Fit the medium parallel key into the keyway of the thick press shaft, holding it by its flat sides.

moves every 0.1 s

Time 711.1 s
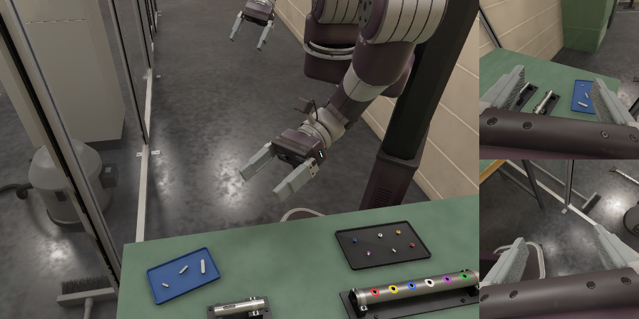C541 R500609523459574446415491552094e544501544 L504611362427530438445527579094e547533366

R501500501 L501499501
L497502500500500498500
L492506499501499494500
L485513497502498490500
L478519495503497486500
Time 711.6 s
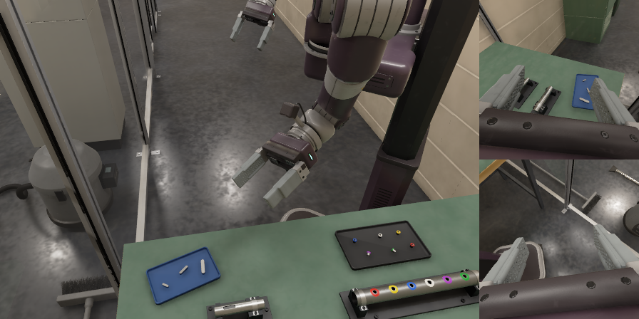C541 R500609523459574446415491552094e544501544 L500616360432539438447531579094e537532366

L472523494503494485500
L469525493503490486500
R500499501 L468526492504486489500
L469526492505483493500
L471525494505483498500
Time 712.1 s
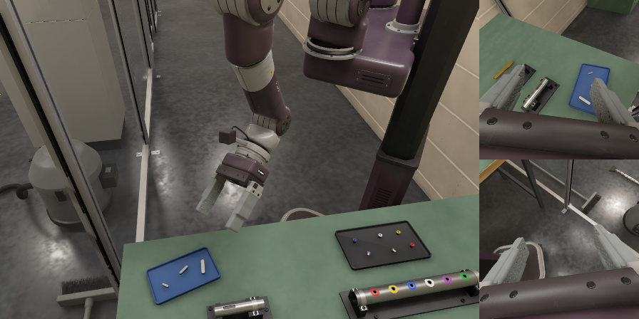C541 R499609524459574446415491553094e544501544 L483631355455555430437537569094e499531382

L473524494506483502500
L476523495507484505500
L478522496508485507500
Re499500500 L481521497509487508500e493511514
L485519497509489509500
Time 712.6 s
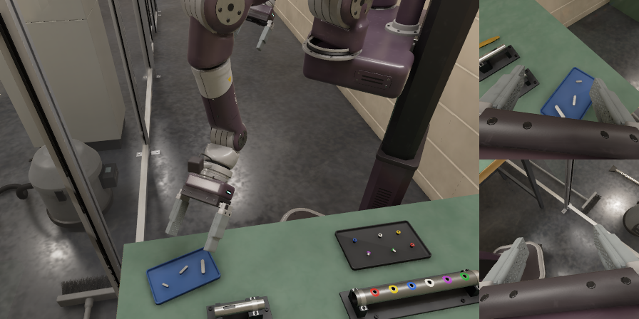C541 R499609524459574446415491553094e544501544 L470644353468560427417520552094e486539393

L488518498509490510500
L489518499510491510500
L492517500509493509500
L494515500506497506500
L496511500
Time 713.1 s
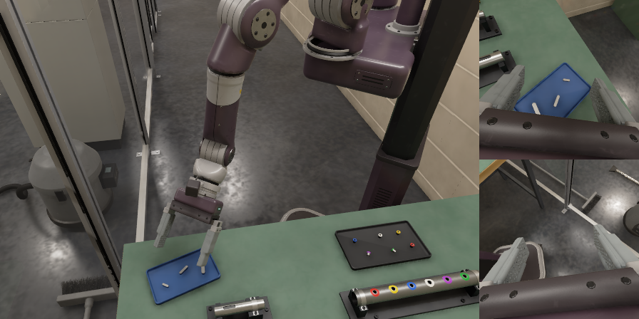C541 R500609524459574446415491552094e544501544 L465654352468565431410500543094e500549403

L498505500501500500500
hold
hold
hold
hold
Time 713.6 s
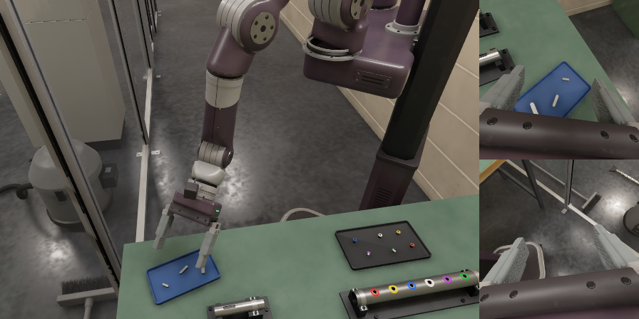C541 R499609524459574446415491552094e544501544 L464654352468566432410500543094e499550403

hold
L502498500
hold
hold
hold
hold
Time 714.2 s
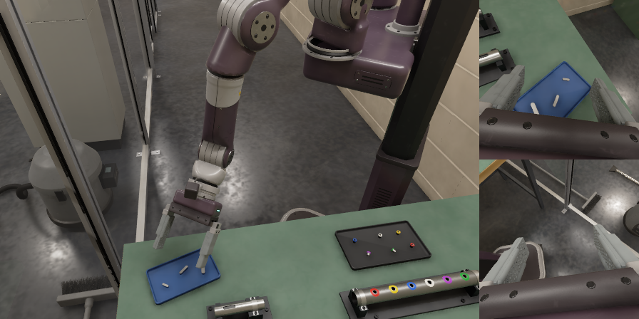C541 R499609524459574446415491552094e544501544 L464654352468566432410500543094e500550403

L501506503500500500460
L501513506500501500460
L500517507500501501460
L500520506500501501467
L501521504
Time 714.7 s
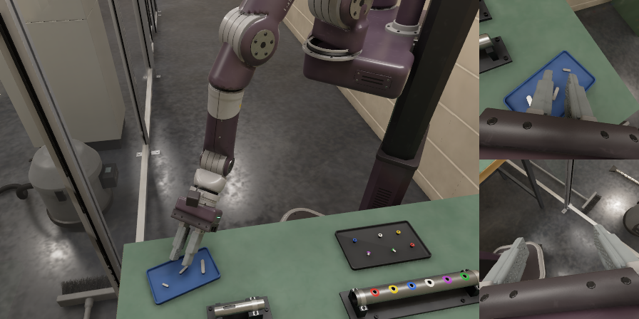C541 R499609524459574446415491552094e544501544 L464663354467566432410500544021e500558404

L502521503
L501515502
L501509501
hold
L502500500
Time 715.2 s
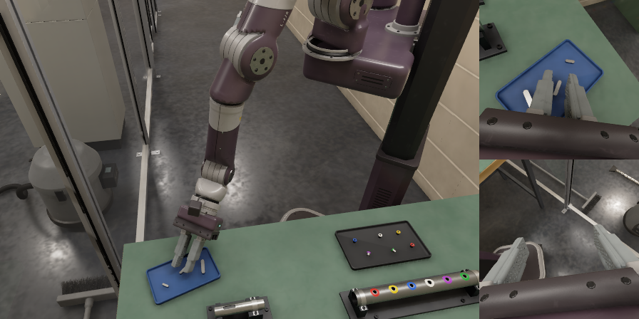C541 R499609524459574446415491552094e544501544 L464670355467566432410500544021e500565405

hold
hold
hold
L501500500
L501501501
L501501501
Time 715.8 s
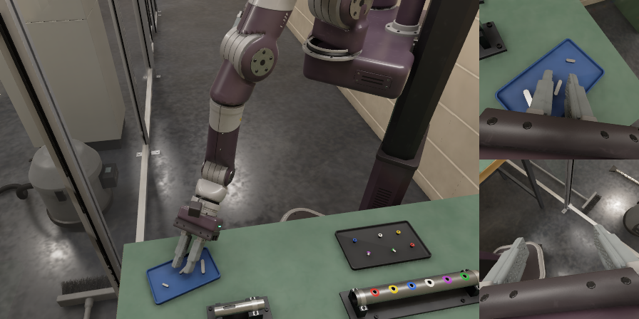C541 R499609524459574446415491552094e544501544 L464670355467566432410500544021e500566405

L501502500
L501502500
L501501500
L501501500
L501501501
